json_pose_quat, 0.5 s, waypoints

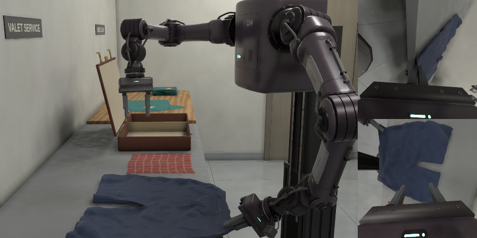R 446 -175 302, 0 21 -98, 100 0 0, 60. L 238 151 22, 65 -54 -53, 56 -13 82, 3. Base. Camera 636 1154 571, -24 -95 -21, -97 24 0
{"right": {"position": [0.446, -0.175, 0.302], "rotation": [0.074, -0.703, -0.704, -0.075], "gripper": 0.060}, "left": {"position": [0.238, 0.151, 0.022], "rotation": [0.460, 0.739, 0.470, 0.146], "gripper": 0.003}, "base": [0.000, 0.000, 0.000]}

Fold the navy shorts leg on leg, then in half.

{"right": {"position": [0.446, -0.174, 0.302]}, "left": {"position": [0.254, 0.145, 0.022], "rotation": [0.465, 0.758, 0.441, 0.126], "gripper": 0.000}, "base": [-0.005, -0.012, 0.078]}
